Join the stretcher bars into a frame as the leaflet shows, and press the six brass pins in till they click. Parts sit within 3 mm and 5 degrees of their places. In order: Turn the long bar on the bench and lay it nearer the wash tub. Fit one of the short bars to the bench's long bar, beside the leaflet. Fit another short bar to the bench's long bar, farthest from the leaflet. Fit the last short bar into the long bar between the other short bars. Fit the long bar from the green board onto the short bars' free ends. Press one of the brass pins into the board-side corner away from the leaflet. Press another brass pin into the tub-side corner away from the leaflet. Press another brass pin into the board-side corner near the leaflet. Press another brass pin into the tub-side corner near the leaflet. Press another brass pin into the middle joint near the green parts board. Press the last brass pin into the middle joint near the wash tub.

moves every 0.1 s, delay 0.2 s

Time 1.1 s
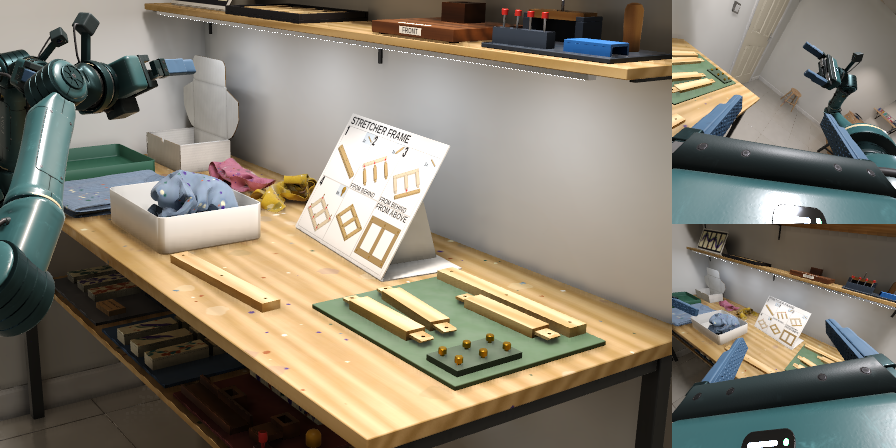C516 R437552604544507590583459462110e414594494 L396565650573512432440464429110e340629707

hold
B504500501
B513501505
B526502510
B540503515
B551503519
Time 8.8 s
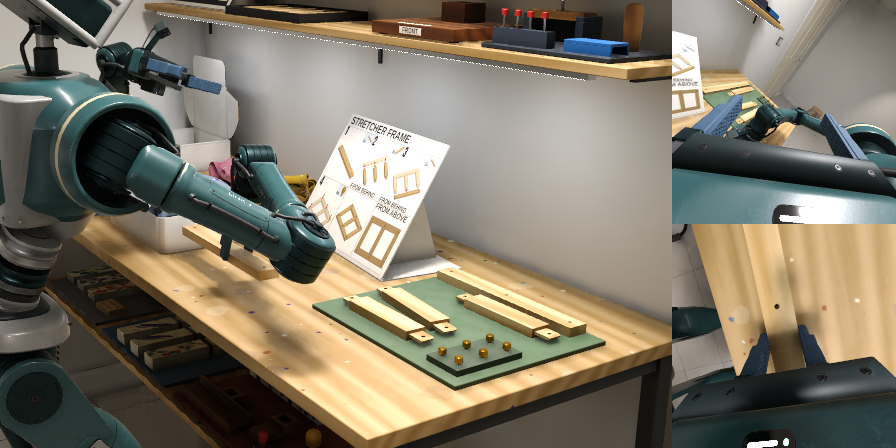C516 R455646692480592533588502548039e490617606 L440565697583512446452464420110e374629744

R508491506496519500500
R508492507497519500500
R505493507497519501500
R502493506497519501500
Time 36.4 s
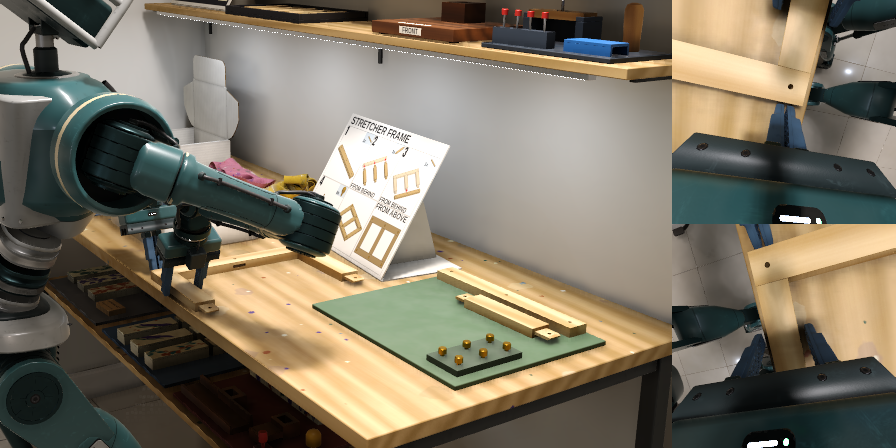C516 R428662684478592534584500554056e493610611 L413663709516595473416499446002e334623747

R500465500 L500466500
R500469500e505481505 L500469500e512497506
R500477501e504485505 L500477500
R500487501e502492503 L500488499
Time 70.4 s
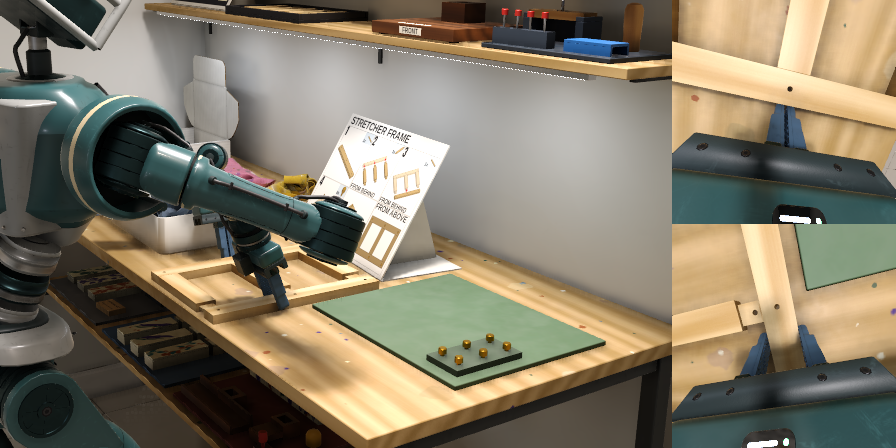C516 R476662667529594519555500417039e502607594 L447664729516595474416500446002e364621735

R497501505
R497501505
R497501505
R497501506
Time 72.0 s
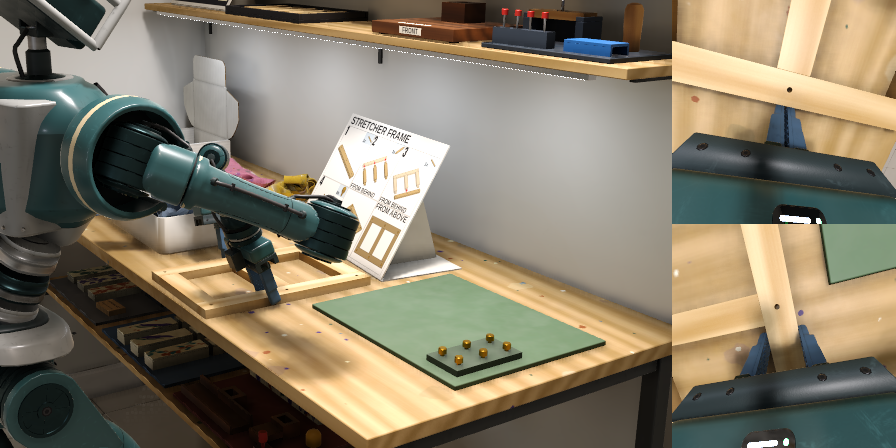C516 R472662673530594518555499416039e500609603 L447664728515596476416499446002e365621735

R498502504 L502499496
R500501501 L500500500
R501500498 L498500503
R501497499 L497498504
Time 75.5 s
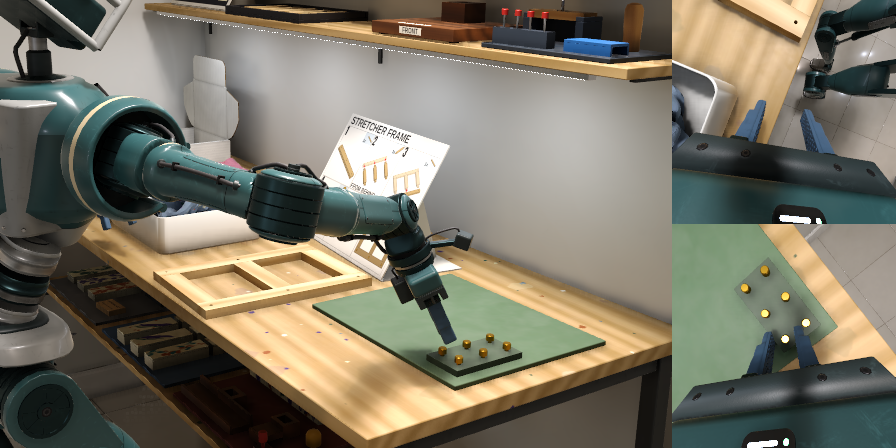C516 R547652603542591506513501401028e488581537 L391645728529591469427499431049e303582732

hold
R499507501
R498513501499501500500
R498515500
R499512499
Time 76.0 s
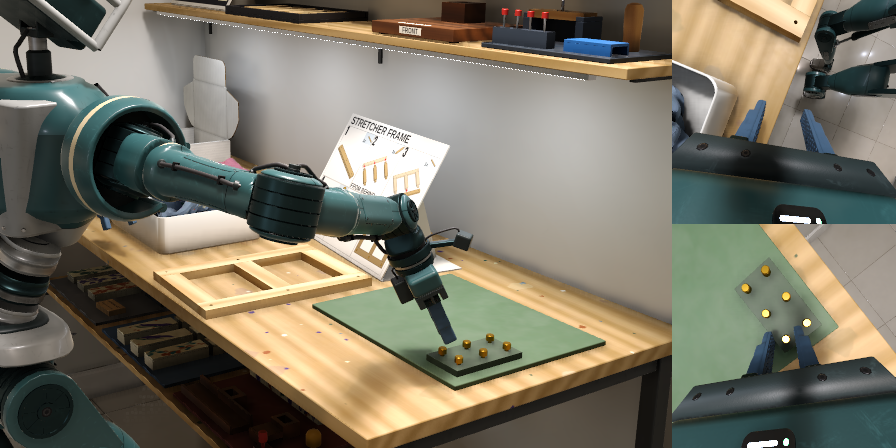C516 R547652603542591506513501401028e488581537 L391645728529591469427499431049e303582732

R500507499
hold
hold
R499500501500500500472
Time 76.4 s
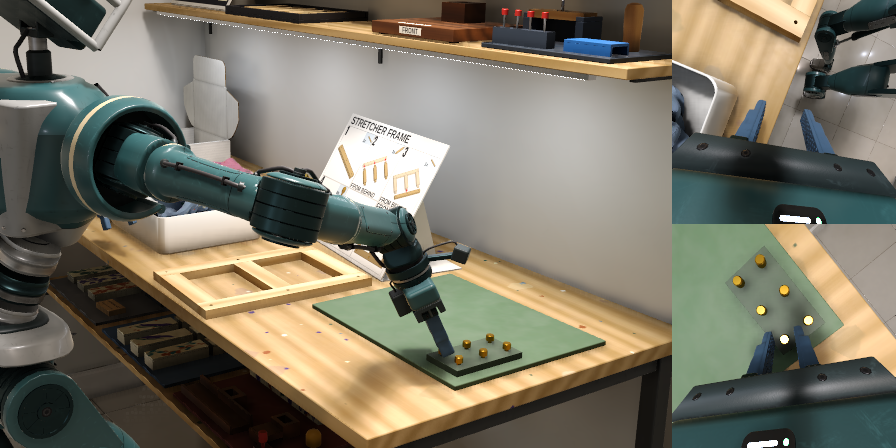C516 R547657603542591505512500401028e489583538 L391645728529591469427499431049e303582732

hold
hold
hold
hold
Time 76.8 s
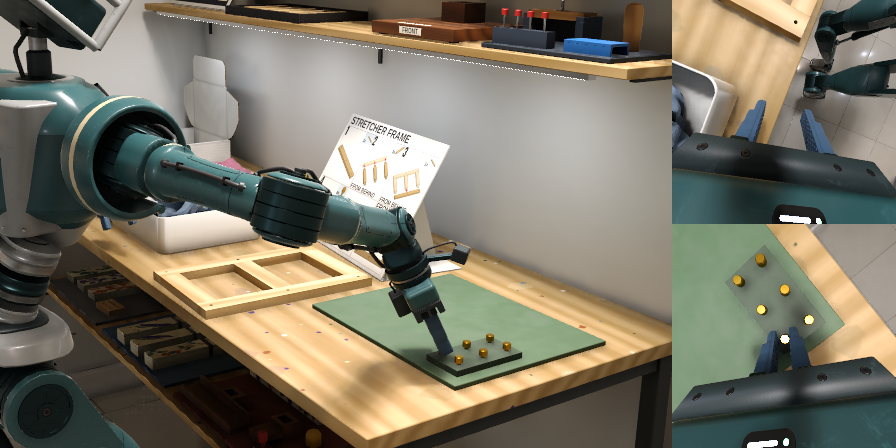C516 R547657603542591505512500401013e489583538 L391645728529591469427499431049e303582732

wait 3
R500497500
R500493500
R501489500
R500488500
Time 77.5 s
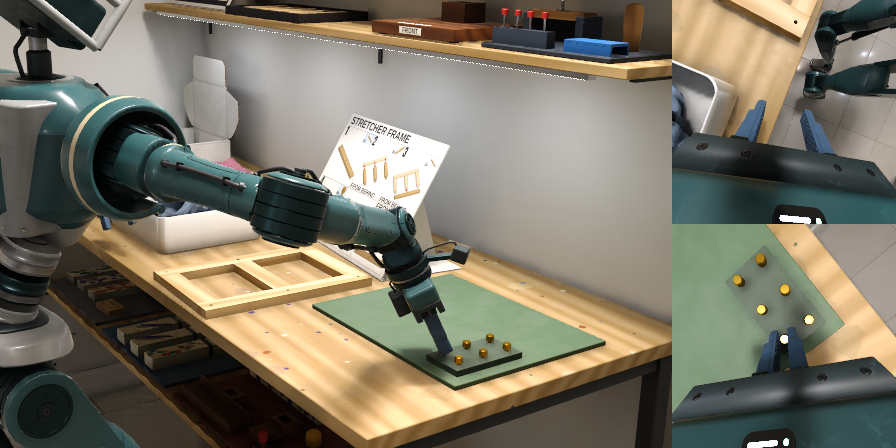C516 R547657603542591505512500401012e489582538 L391645728529591469427499431049e303582732

R496483502500498500500
R490480505500496500500
R484485510500490500500
R480493513500485500500
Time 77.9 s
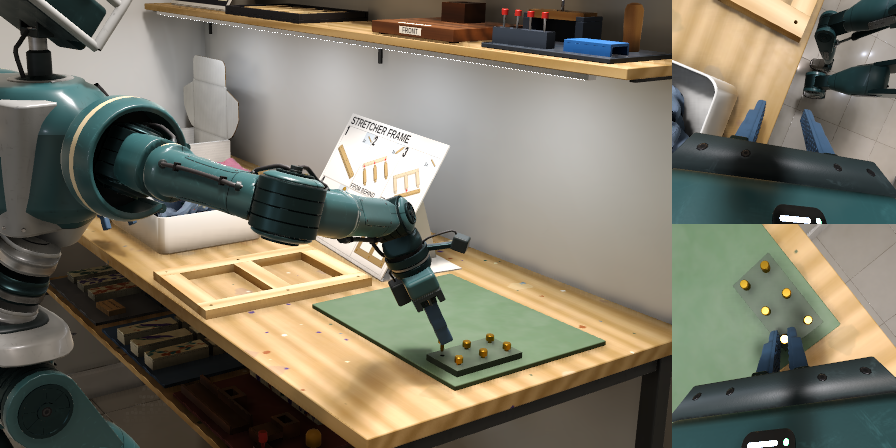C516 R546650604542591506514500401012e488581536 L391645728529591469427499431049e303582732

R476498515500482500500
R472500517500481501500
R471501518500481501500
R471500518501481500500
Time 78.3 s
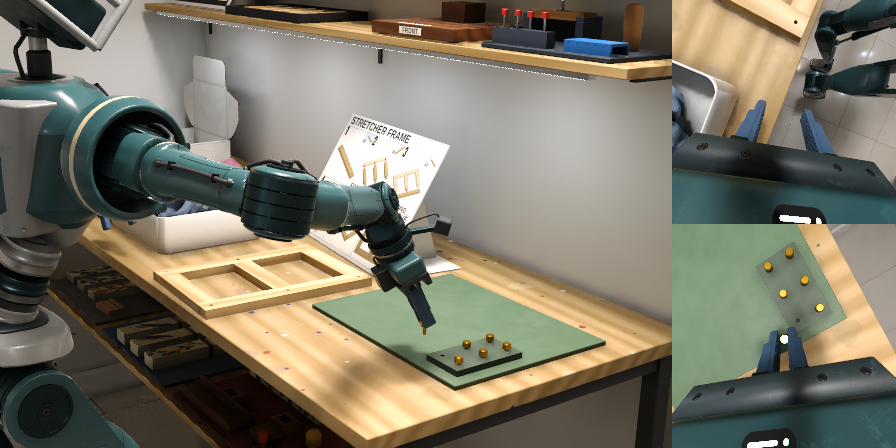C516 R537647609540591514535500406012e486579534 L391645728529591469427499431049e303582732

R471500517501481500500
R470500517500481500500
R470500517500481501500
R471500517500482501500
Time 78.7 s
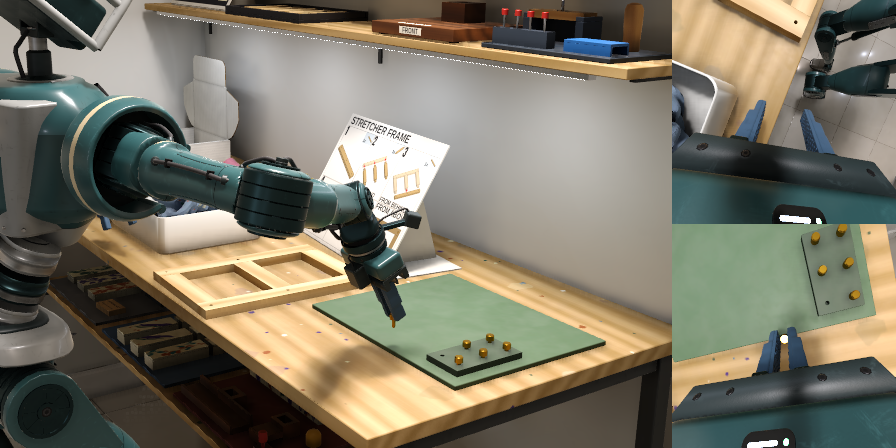C516 R524648616534591525559500419012e484578533 L391645728529591469427499431049e303582732

R471500517500482500500
R470500518500481500500
R470500517500481500500
R470500517500481501500
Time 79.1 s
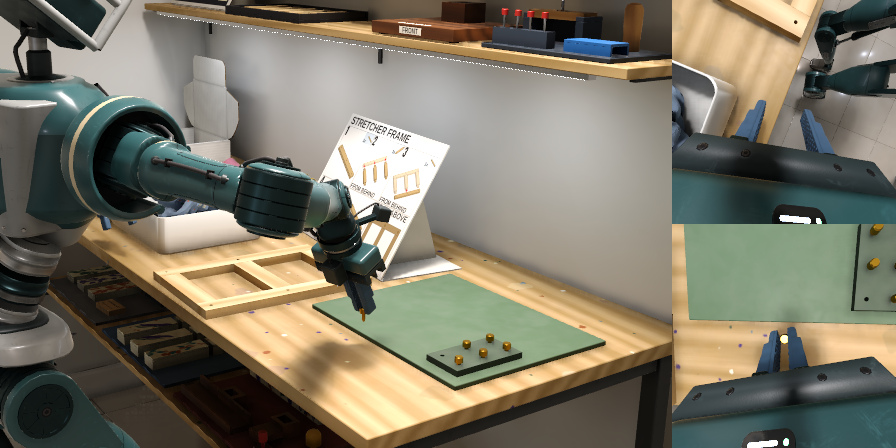C516 R513647622528591532576500435012e485579533 L391645728529591469427499431049e303582732

R470500517500481501500
R470500517500481500500
R469500516500482500500
R469500516500482501500
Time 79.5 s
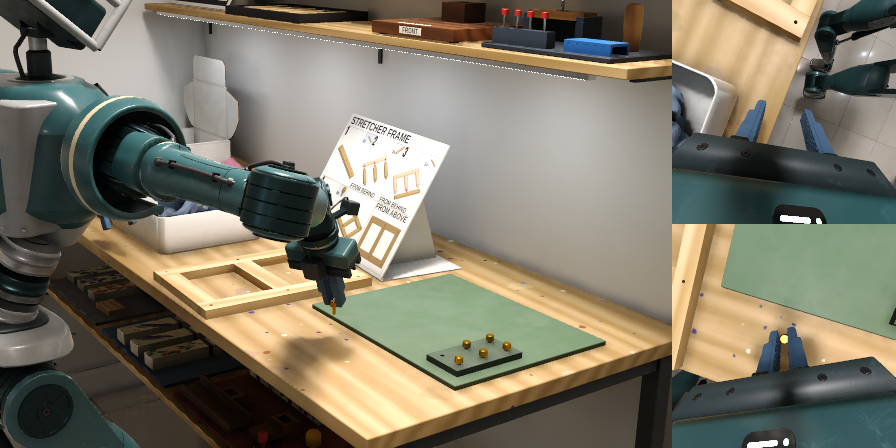C516 R501647629518591538591500458012e487580535 L391645728529591469427499431049e303582732

R469500516500481501500
R470500516500481500500e511507513
R470500516500481500500e512506516
R470500516500481500500
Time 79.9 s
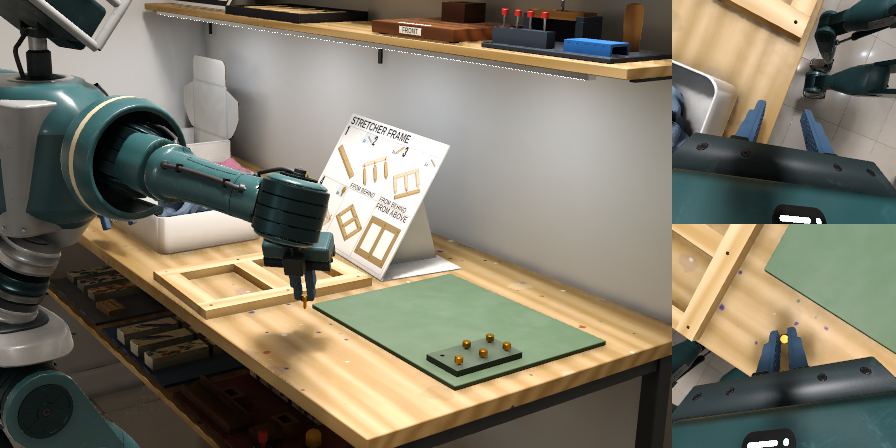C516 R486647637505591542599500487012e491584541 L391645728529591469427499431049e303582732

R469500516500481501500
R469500516500481501500
R470500515500482500500
R470500515500482500500
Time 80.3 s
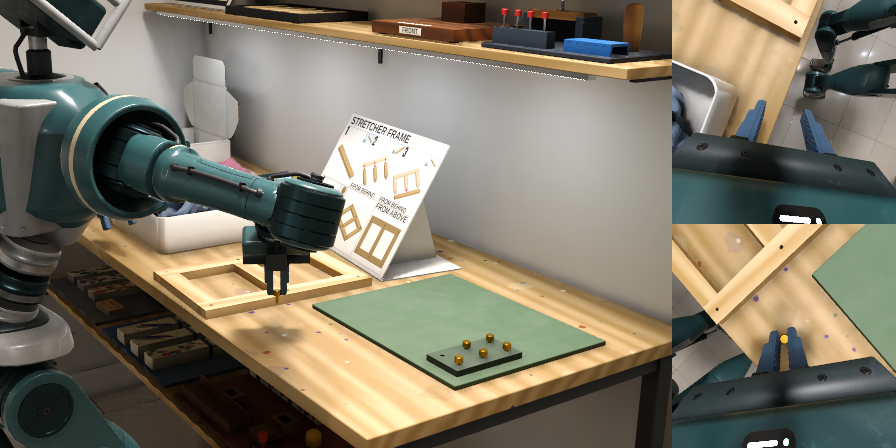C516 R475647642495591542599500511012e495587547 L391645728529591469427499431049e303582732

R469500515500481501500
R470499515500481501500
R472500514500482500500e511507530
R473501513501482500500
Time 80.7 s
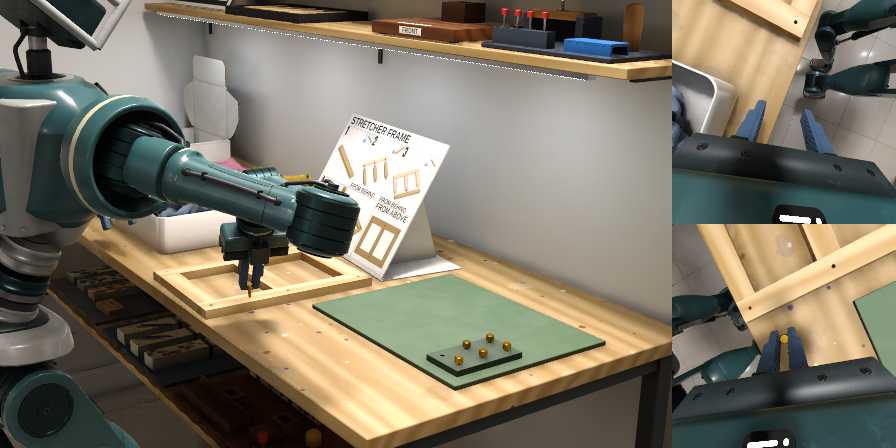C516 R461647649482591538591501541012e501594561 L391645728528591469427499431049e303582732

R476502511501483500500
R479504509500485501500
R485510507500491500500
R490516505500497500500
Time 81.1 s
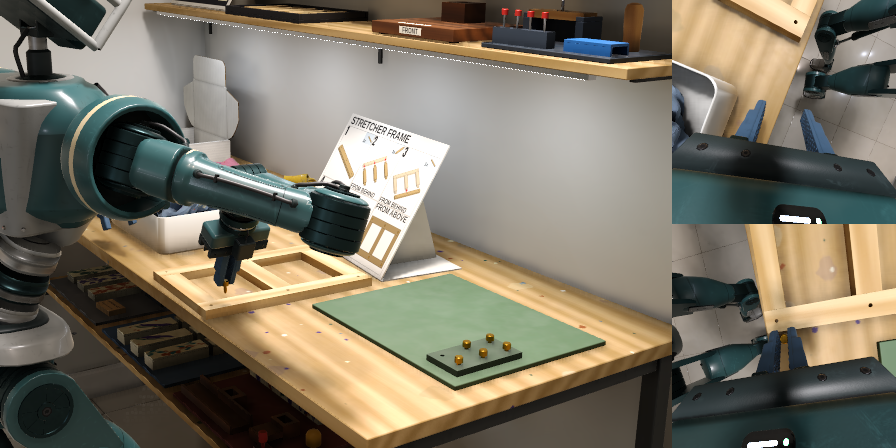C516 R451648654475591534580500560012e503596570 L391645728529591469427499431049e303582732

R495512503
R499505501
hold
hold
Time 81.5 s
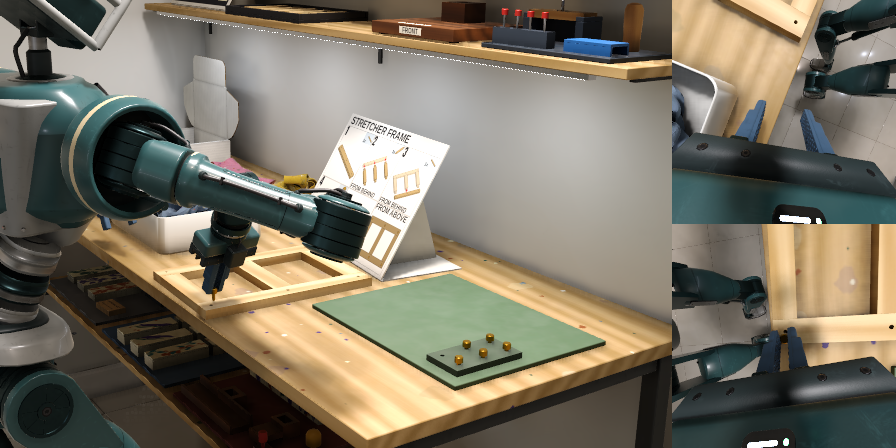C516 R447652656472591532575500566012e504600575 L391645728529591469427499431049e303582732

hold
R499500501
R497500503
R496501504
R497502503
R499503501
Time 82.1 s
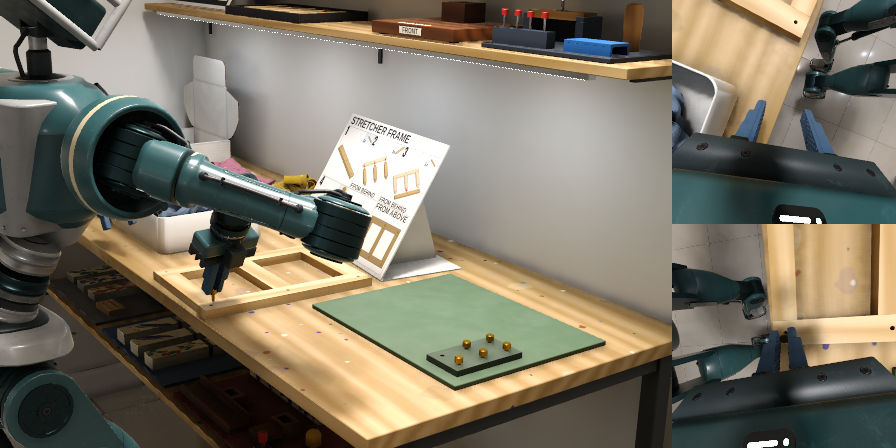C516 R446652657472591532575500566012e504601577 L391645728529591469427499431049e303582732

R500504500
R500505500
R500506500
R500505500
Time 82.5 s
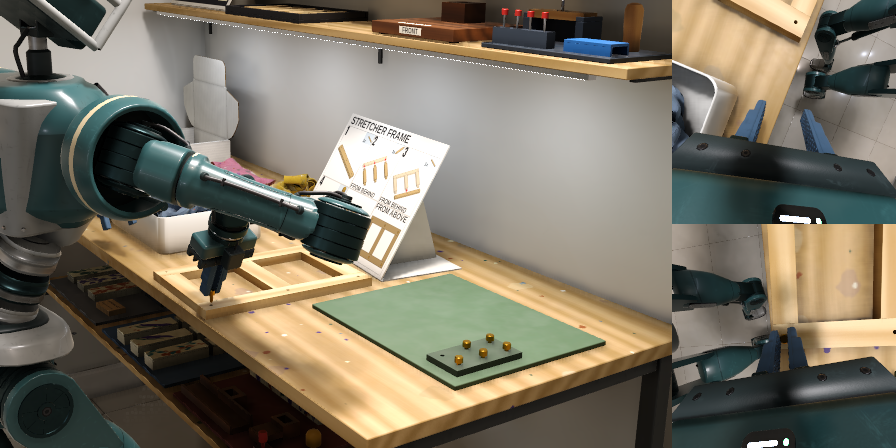C516 R446654657472591532575500566012e503601577 L391645728529591469427499431049e303582732

R500504500
R500503500
hold
hold
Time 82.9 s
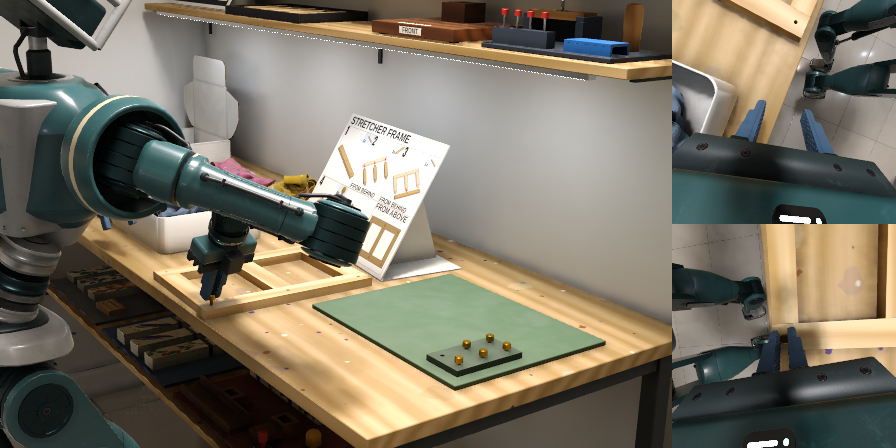C516 R446656657472591532575500566012e503602577 L391645728529591469427499431049e303582732

hold
R500501501
R501501501
hold
R501501501500500500514
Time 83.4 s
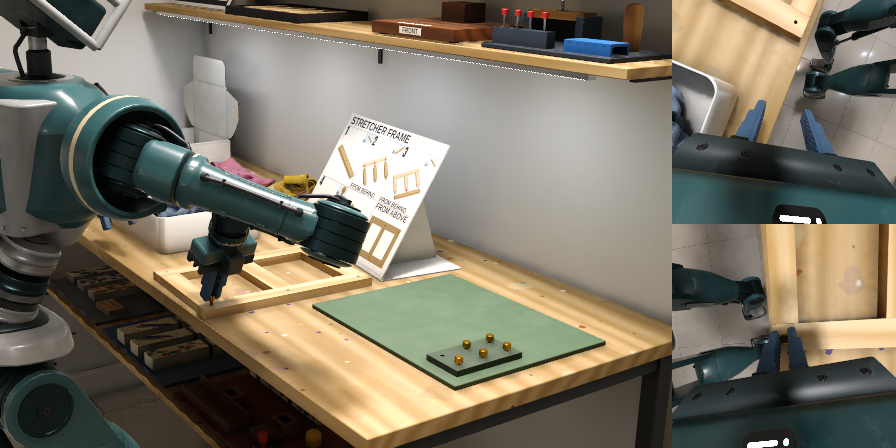C516 R446656657472591532575501566012e503602577 L391645728529591469427499431049e303582732

hold
hold
hold
R500498500
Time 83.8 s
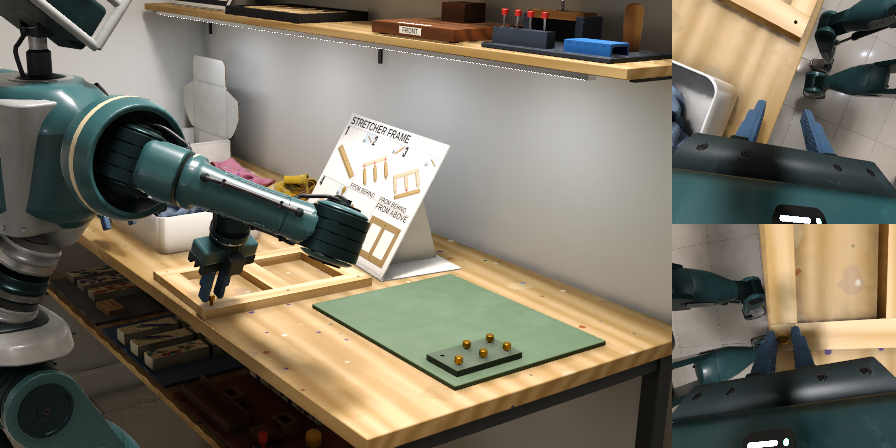C516 R446656657472591531575501566025e503602577 L391645728529591469427499431049e303582732

R499492501
R498487502
R498490502
hold
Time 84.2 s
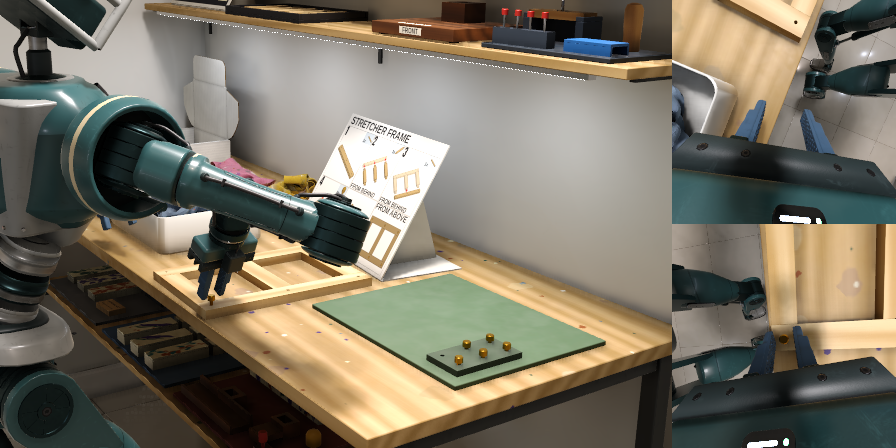C516 R446654658472591532575500566026e503602578 L391645728529591469427499431049e303582732

hold
R500500500500500500482
hold
hold
hold
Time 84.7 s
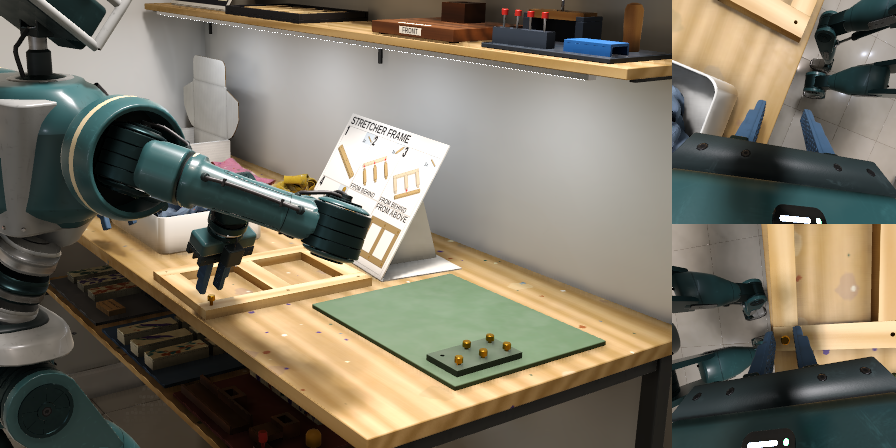C516 R445652658472591532575500566020e504601579 L391645728529591469427499431049e303582732

hold
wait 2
R500503500
R500507500
R500510499
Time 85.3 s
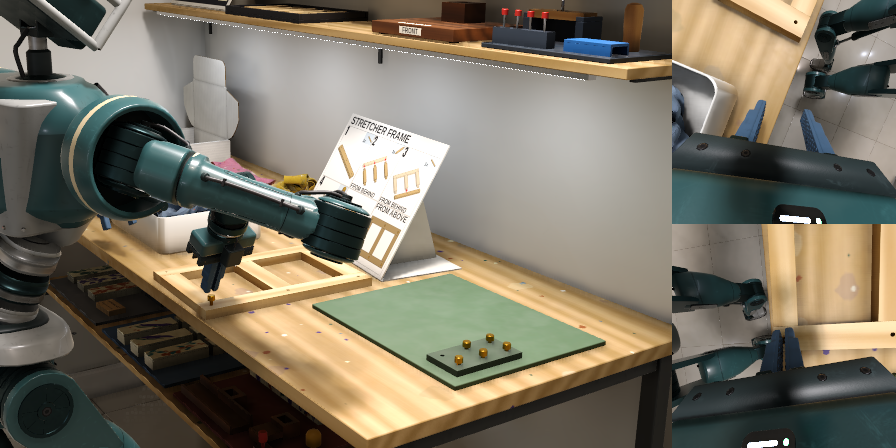C516 R445652658472591532575500566005e504601579 L391645728529591469427499431049e303582732

R500511499
R501511499
R501512499
R501512499
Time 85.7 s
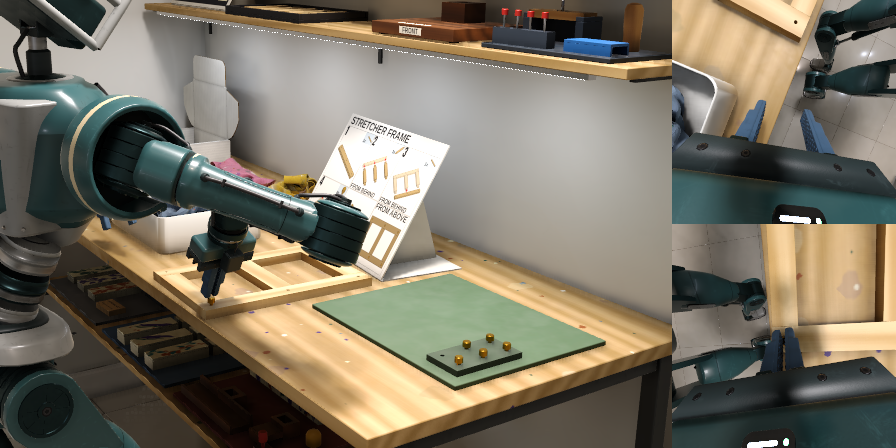C516 R445655658472590532575500566005e503603578 L391645728529591469427499431049e303582732

R501510499
R501510499
R501509499
R501502499
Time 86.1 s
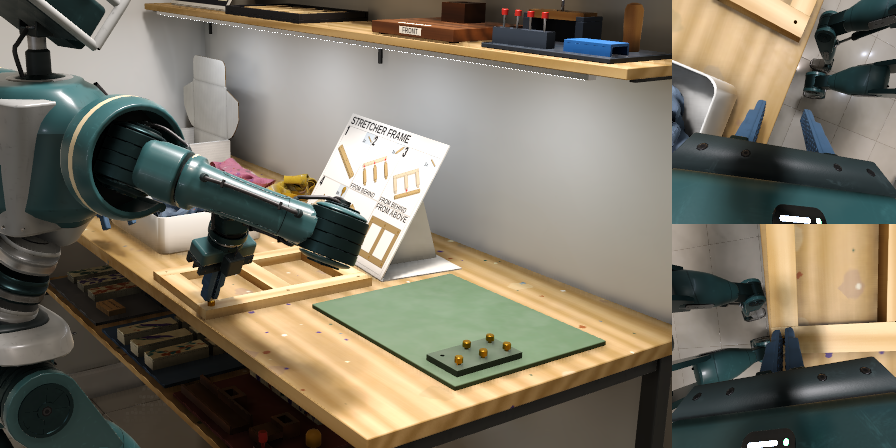C516 R445656658471590533575500566005e503603578 L391645728529591469427500431049e303582732

R501496499
R500495500
R499496500
hold
hold
